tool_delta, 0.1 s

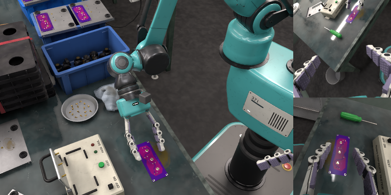R 13 730 466, 33 64 -69, -90 0 -43, 60. L 261 635 310, -75 66 7, 29 24 93, 116. Camera 1568, 1 74 68, 100 -1 0

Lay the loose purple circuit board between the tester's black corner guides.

R498500502500499500500 L500500500500500500500
